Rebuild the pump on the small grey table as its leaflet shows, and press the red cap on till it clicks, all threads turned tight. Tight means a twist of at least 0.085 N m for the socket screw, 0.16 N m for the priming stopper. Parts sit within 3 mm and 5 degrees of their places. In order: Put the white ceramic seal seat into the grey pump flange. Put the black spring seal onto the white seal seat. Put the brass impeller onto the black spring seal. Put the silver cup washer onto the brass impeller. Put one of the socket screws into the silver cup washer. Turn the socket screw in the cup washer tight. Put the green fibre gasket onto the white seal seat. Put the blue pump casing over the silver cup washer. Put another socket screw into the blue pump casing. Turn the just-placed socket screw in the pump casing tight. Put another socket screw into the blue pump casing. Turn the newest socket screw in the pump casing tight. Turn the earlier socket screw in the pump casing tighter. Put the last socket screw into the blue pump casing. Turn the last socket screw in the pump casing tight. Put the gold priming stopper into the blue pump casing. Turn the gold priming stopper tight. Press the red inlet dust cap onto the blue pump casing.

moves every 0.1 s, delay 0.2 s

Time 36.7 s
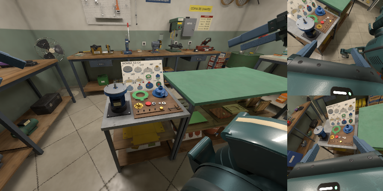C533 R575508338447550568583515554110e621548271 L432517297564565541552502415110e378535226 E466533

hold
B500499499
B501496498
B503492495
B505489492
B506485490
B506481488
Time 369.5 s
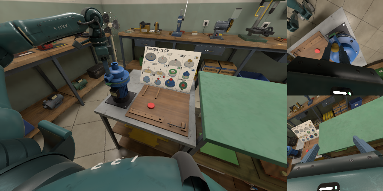C542 R634504231525550583592515463110e607544155 L453561361501600500460500592024e399518309 E520542

L500500500501553499500
L500500500501553500500
L501500500501554500500e501500501
L500500500501554500500
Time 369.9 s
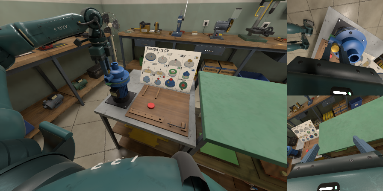C542 R634504231525550583592515463110e607544155 L453561361501600500532500595024e399520309 E520542

L500499500501553500500
L500500500501553500500
L500500501501554500500
L500500500500554500500e501500501
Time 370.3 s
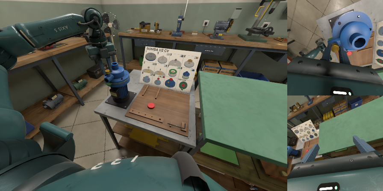C542 R634504231525550583592515463110e607544155 L453561361501600500591499541024e399521310 E520542

L500500500500553500500
L501500500501553500500
L500500500501553499500
L500500500501553499500e500500500
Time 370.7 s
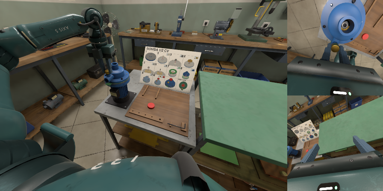C542 R635504231525550583592515463110e607544155 L453562361501600500592499462024e399522310 E520542

L500500500501553500500
L500500500501553500500
L500500500500554500500
L500500500500553500500
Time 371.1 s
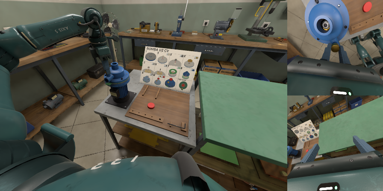C542 R634504231525550583592515463110e607544155 L453562361501600500536500407024e399522310 E520542

L500499501501554500500e500500500
L500499501501554500500
L500499501501553499500
L500499501501553499500
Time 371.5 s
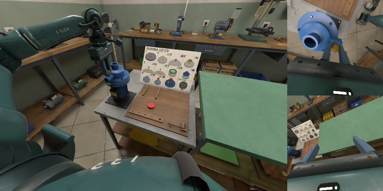C542 R635504231525550583592515463110e607544155 L453562361501600500457500410024e399523311 E520542

L500499501501553499500e500500500
L500499501502554500500
L500499501502556499500
L500498501501557499500
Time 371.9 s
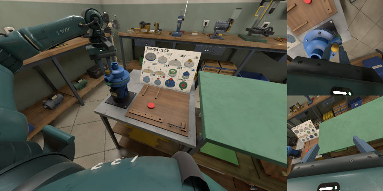C542 R634504231525550583592515463110e607544155 L453562361501600499405500470024e399524311 E520542

L500497501501557499500e500499500
L500496501501553499500
L501496501501533499500
hold
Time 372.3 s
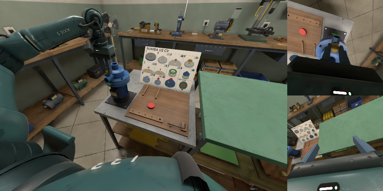C542 R635504231525550583592515463110e607544155 L453562361501600499409501543024e399525311 E520542

hold
L500496501501500499500
hold
hold
L500500500500500500500
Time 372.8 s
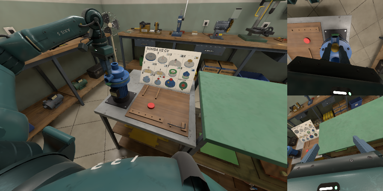C542 R634504231525550583592515463110e607544155 L453562361501600499420501560024e399525311 E520542

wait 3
L500500500500500500510
L500500500500500500507
hold
hold
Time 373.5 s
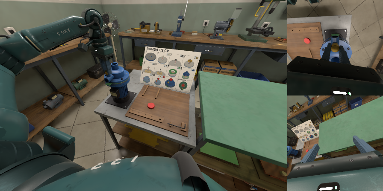C542 R634504231525550583592515463110e607544155 L453562361501600499420501560031e399525311 E520542

L500500500500498500500
L500499500500481500500
L500497500500460500500
L500497500500449500500
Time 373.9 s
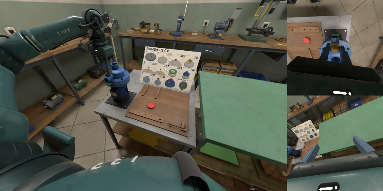C542 R635504231525550583592515463110e607544155 L453562361501600499413501550031e399525311 E520542

L500499500500446500500
L500501500499446500500e500496499
L500501500499447500500
L501499500500446500500
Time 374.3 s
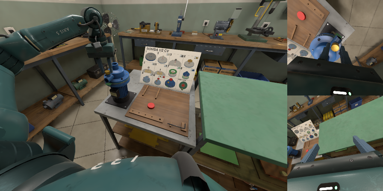C542 R634504231525550583592515463110e607544155 L453561361501600500404501473031e399524311 E520542

L500500500500446500500
L500500500499445500500
L500500500499446500500e500496499
L500500500499446500500
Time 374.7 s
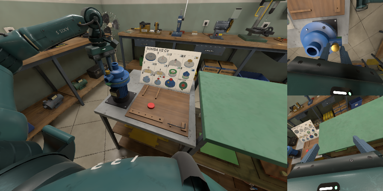C542 R634504231525550583592515463110e607544155 L453561361501600500454500411031e399524311 E520542

L500500500500446500500
L500501500500445500500
L500501500499446500500e500496499
L500500500499446500500
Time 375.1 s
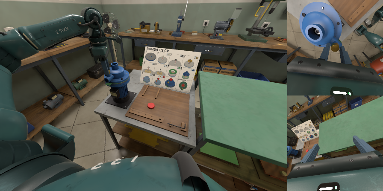C542 R634504231525550583592515463110e607544155 L453562361501600500534500406031e399523310 E520542

L500499500499446500500
L500500500499446500500
L500501500499446500500
L500501500499446501500e500497499
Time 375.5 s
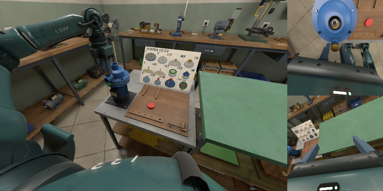C542 R634504231525550583592515463110e607544155 L453562361501600500592499461031e399522310 E520542

L500500500499446501500
L500499500500446500500
L500500500500446500500e499497498
L500500500499446500500
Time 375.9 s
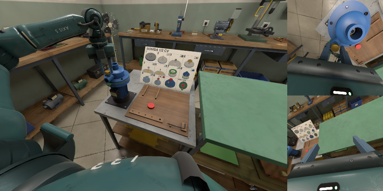C542 R634504231525550583592515463110e607544155 L453562361501600500591499541031e399521310 E520542

L501500500499446500500
L500500500499446501500
L500500500499446501500e501495499
L500500500500446500500
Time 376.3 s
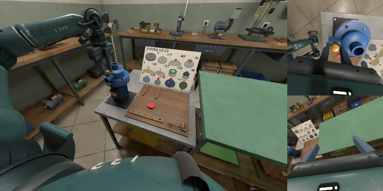C542 R634504231525550583592515463110e607544155 L453562361501600500532500595031e399520310 E520542

L500500500500448500468
L500501500499465500500
L500501500499486500500
hold
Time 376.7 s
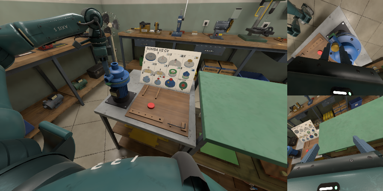C542 R634504231525550583592515463110e607544155 L453562361501600500463500593025e399519309 E520542

L500500500500502500500
L500500500500519500500
L500501500500540500500e500500500
L500501500501551500500
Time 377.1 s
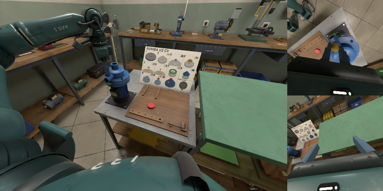C542 R634504231525550583592515463110e607544155 L453562361501600500471500596024e399519309 E520542

L500501500501554500500
L500500500501555499500
L500500501501554499500
L500500501501554500500e500500500
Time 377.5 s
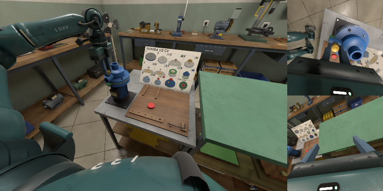C542 R634504231525550583592515463110e607544155 L453562361501600500549500587024e399520310 E520542

L500500501501555500500
L500500501501554499500
L500500501501554499500
L500500501502554499500
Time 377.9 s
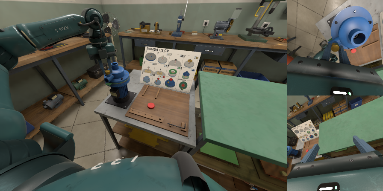C542 R634504231525550583592515463110e607544155 L453562361501600499597500524024e399521310 E520542

L500500501502554499500e499499499
L501500501501554499500
L501500501501554499500
L501500501501553499500
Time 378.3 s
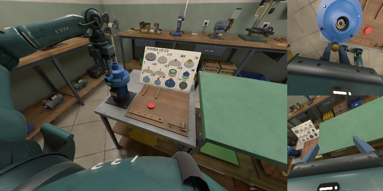C542 R634504231525550583592515463110e607544155 L453562361500600500583499445024e399522310 E520542

L501500501501554499500
L501500501501555499500
L501500501501554499500e500500500
L501500501501554499500
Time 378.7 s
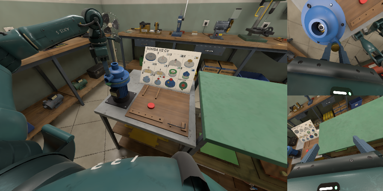C542 R635504231525550583592515463110e607544155 L453562361501600500517500401024e399524311 E520542

L501500500501554500500
L501500500501554500500
L501500500501554499500
L501500500501554499500e499499499
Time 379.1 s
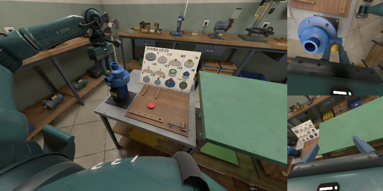C542 R634504231525550583592515463110e607544155 L453562361500600500448500415024e399524311 E520542

L501500500501554499500
L501500500501554499500
L501500500501554499500
L501500500501554499500
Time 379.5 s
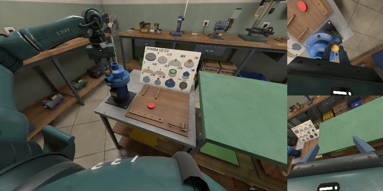C542 R635504231525550583592515463110e607544155 L453562361501600500400501491024e399525311 E520542

L500500500500553499500
L500500500500536500500e499500499
L500500500500514500500
hold
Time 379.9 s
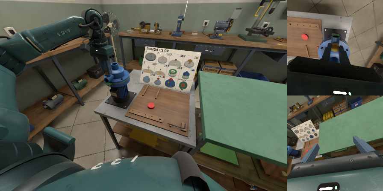C542 R634504231525550583592515463110e607544155 L453562361501600500419501558024e399526311 E520542

hold
L500500500500500500510
L500500500500500500507
hold
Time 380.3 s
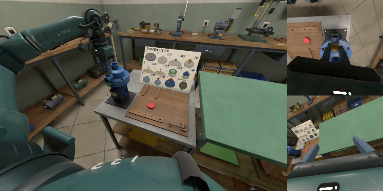C542 R634504231525550583592515463110e607544155 L453562361501600500420501560029e399525311 E520542

hold
L500500500500491500500
L500500500500470500500
L500500500500453500500
